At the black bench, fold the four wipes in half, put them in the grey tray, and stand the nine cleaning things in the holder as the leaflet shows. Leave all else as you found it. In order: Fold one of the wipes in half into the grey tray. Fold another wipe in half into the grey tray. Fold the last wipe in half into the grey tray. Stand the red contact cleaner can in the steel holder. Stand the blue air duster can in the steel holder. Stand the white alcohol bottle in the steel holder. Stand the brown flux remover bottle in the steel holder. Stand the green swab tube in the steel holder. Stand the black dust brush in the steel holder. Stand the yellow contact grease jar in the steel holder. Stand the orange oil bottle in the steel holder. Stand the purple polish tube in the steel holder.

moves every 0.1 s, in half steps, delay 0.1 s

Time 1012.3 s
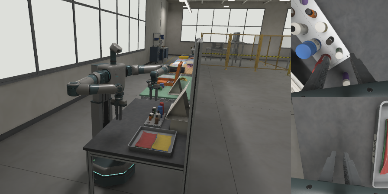C518 R450676647500600500591500459020e367607629 L527668764500600499426500567056e559596840

L561526616501538498500
L569532609501536498500
L578544599500532500500
L584556587500530500500
L577566572502526501500
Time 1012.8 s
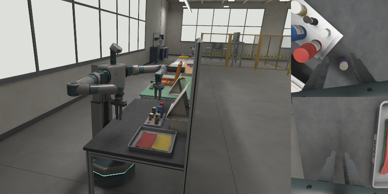C518 R449676647500600500591500459020e367608629 L540675785500600499444501583056e555601867

L564572553501522498500e482528549
L542568537501516498500e489524530
L525560522501512498500e494524513
L512544512
hold
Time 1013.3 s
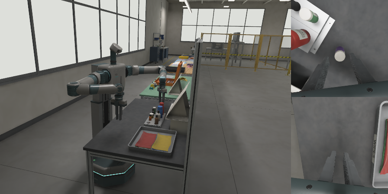C518 R450676647500600500591500459020e367608629 L551688794500600500456500590056e552607878

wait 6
L497500501
hold
hold
L499504502
L499510502
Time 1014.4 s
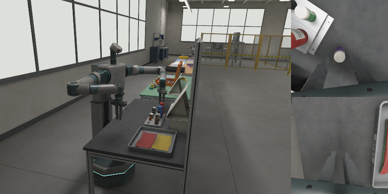C518 R450676647499600500591500459020e367607629 L551690794500600500456500590056e552608878

L499520502
L499530502500502500500
L499540502
L500546500
L500546500
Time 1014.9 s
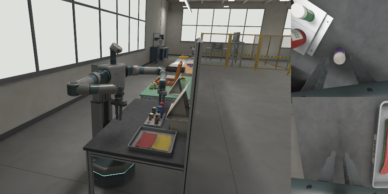C518 R450676647499600500591500459020e367607629 L551695794500600500457500590056e552611878

L499542502
L497532501
L499524502
L499514502
hold
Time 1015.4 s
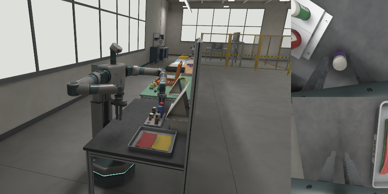C518 R450676647499600500591500459020e367607629 L551702794500600500457500590056e552615876

L499502502
L499500502498500499494
hold
L499498502500500500494
hold
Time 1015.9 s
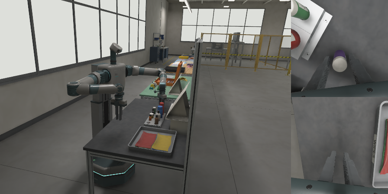C518 R450676647499600500591500459020e367607629 L551704794500600500457500590050e552615877

L497498501500500500494
hold
L499498502500500500494
L499498502
L499498502500500500494
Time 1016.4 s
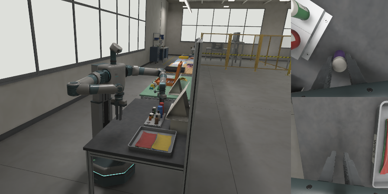C518 R450676647499600500591500459020e367607629 L551704794500600500457500590033e552615877

hold
L499498502500500500494
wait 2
L499486502
L497470501
L497448501e502472501
L494428499500496500500e503464499
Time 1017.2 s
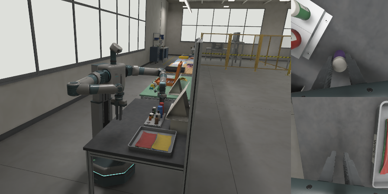C518 R450676647499600500591500459020e367607629 L551701794500600500457500590033e552615877

L478412490500488500500e506456492
L459400479500476500500
L440400462500466500500
L431406449500462500500
L423416436500460500500
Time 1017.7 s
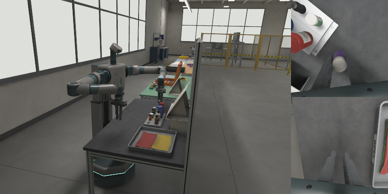C518 R450676647499600500591500459020e367608629 L545684790500600500446500584033e553607875

L421426427500460500500
L424436417500460500500e527462392
L428448408499458502500e523466377
L437462401499456502500e519468372
L448476397499454502500
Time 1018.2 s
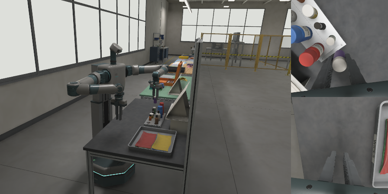C518 R450676647499600500591500459020e367608629 L531671774501600500425500566033e558599857

L457486397500452500500
L463492397498452499500
L467496399498452499500
L468498397498450499500
L470498398498450499500
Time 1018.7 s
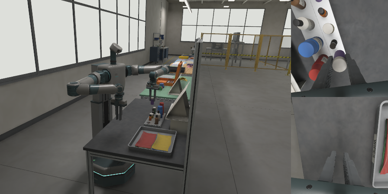C518 R450676647499600500591500459020e367607629 L523669754500600501408500538033e559596832

L469498394498450499500
L471500390498452499500e477498386
L472506384497452501500e473500386
L473514380498454499500
L476522379498454499500
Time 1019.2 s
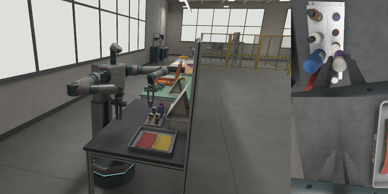C518 R450676647499600500591500459020e367607629 L517669732500600501400500506033e556596809

L480534381498456499500
L483544382498456499500
L489564394496458498500
L495578410496460498500
L498588437496470498500
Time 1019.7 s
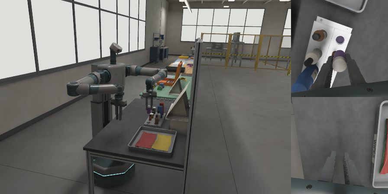C518 R449676647499600500591500459020e367607629 L514677708500600501403500475033e548600788

L501586465498480499500
L500574485
L502558496
L500536500
L499518502
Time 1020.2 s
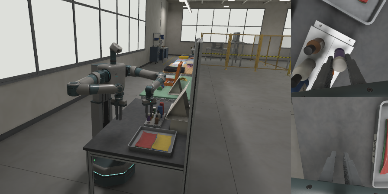C518 R450676647499600500591500459020e367607629 L514693702500600500407500464033e543611780

hold
hold
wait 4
L500496504
hold
hold
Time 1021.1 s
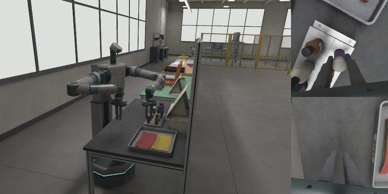C518 R449676647500600500591500459020e367607629 L514694702500600500406500465033e543612780

hold
L498502504
L500506504
L500510504
L501508503
L499508502
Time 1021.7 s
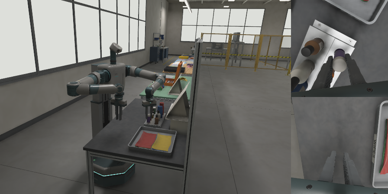C518 R449676647500600500591500459020e367607629 L514695702500600500406500465033e543613781

L499506502
L499508502
L499506502
L499508502
L499506502
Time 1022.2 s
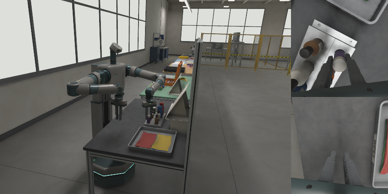C518 R450676647500600500591500459020e367607629 L514697702500600500407500465033e543614780

hold
L498502504
hold
hold
hold
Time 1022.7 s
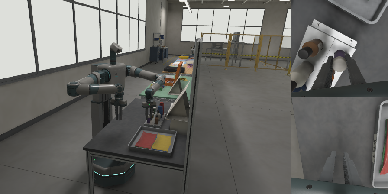C518 R450676647500600500591500459020e367607629 L514698702500600500406500465033e543615780

L499504502
L499508502
L499514502
L499514502
L499512502
L498510504
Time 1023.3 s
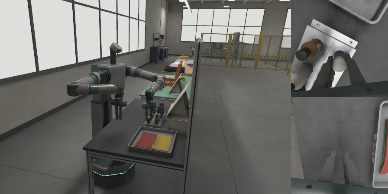C518 R450676647500600500591500459020e367607629 L514700702500600500406500465033e543616780

L498506504
L500504504
L501502503
hold
hold
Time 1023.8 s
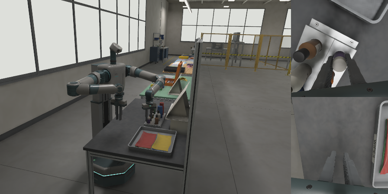C518 R449676647500600500591500459020e367607629 L514702702500600500406500465033e543617780

hold
L499500502498500499513
hold
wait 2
L498490504
L498476504
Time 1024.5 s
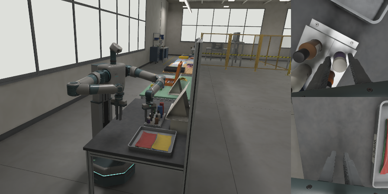C518 R450676647499600500591500459020e367607629 L514702702500600500407500465046e543617780

L498456504
L499434502
L498412505500500500503
L493392510500502500500
L492378523500502500509
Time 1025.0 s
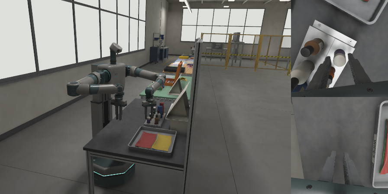C518 R450676647500600500591500459020e367607629 L514694702500600499406500465049e544612781

L488374536500504500500
L494386561502506501508
L504408588502506501500
L516434610502506501507e540454591
L524454625502506501500
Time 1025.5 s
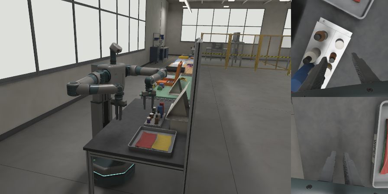C518 R449676647500600500591500459020e367607629 L513671710501600499406500467066e548598788

L527468633502506501506
L530474637
R499498502500500500540 L530480637502504501505
R499498502500500500540 L532484638502504501500
R499498502500500500540 L532488638502504501505
